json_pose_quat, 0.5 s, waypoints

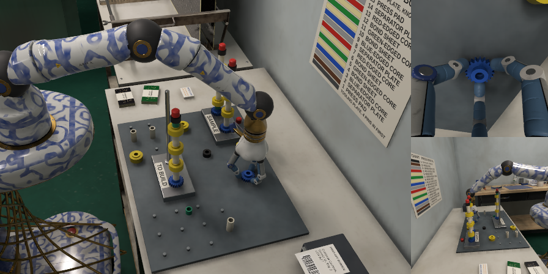R 653 -125 25, 0 0 -100, 99 -15 0, 35, tips 0 -26 146, 22 13 146, -22 13 146. Base. Camera 313 -898 913, 19 72 -67, 97 -22 4
{"arm": {"position": [0.653, -0.125, 0.025], "rotation": [0.002, 0.758, 0.652, -0.001], "gripper": 0.035, "thumb": [0.000, -0.026, 0.146], "index": [0.022, 0.013, 0.146], "middle": [-0.022, 0.013, 0.146]}, "base": [0.000, 0.000, 0.000]}

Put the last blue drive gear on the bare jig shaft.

{"arm": {"position": [0.634, -0.119, 0.121], "rotation": [0.004, 0.825, 0.565, -0.002], "gripper": 0.021, "thumb": [0.000, -0.015, 0.142], "index": [0.009, 0.005, 0.140], "middle": [-0.009, 0.005, 0.140]}, "base": [0.000, 0.001, 0.000]}
